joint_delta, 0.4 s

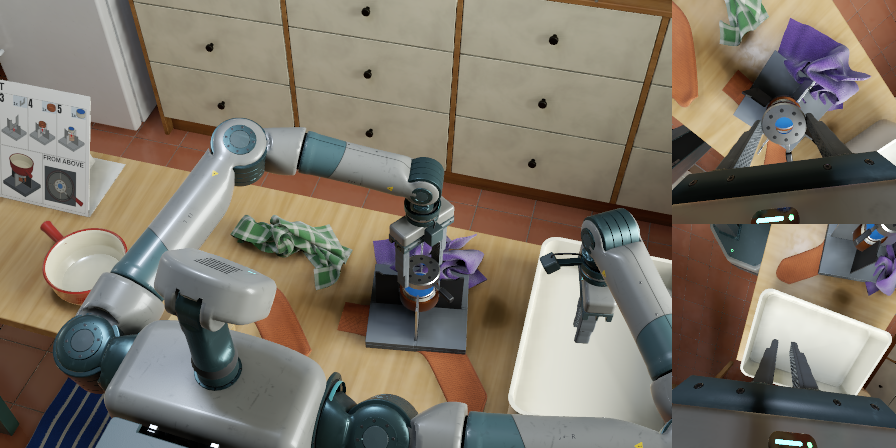R joints 126 82 -108 117 -78 104 -66, 434 -502 257, 0 0 -100, 98 20 0, 22. L joints 103 -8 -105 77 -73 77 137, 568 -175 149, 0 0 -100, 83 -56 0, 80. Torso joints 672. Base. Camera -482 -419 1522, 61 25 -75, 32 -95 -5

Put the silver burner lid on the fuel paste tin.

L487499486505486487511490 B500500500
